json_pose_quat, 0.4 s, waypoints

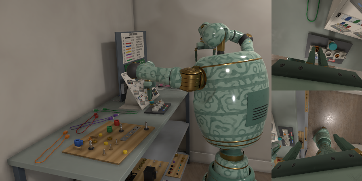R 408 -236 332, 0 0 -100, -57 -82 0, 110. L 544 157 103, 1 0 -100, 60 -80 1, 11. Base. Camera -752 1056 537, 83 -51 -23, -53 -85 -6
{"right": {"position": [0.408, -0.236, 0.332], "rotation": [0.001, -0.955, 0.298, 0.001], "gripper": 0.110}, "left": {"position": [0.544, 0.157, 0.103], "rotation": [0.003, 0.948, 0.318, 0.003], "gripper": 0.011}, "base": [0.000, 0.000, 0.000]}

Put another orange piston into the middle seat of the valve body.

{"left": {"position": [0.555, 0.084, 0.087], "rotation": [0.006, 0.948, 0.318, 0.001], "gripper": 0.000}}
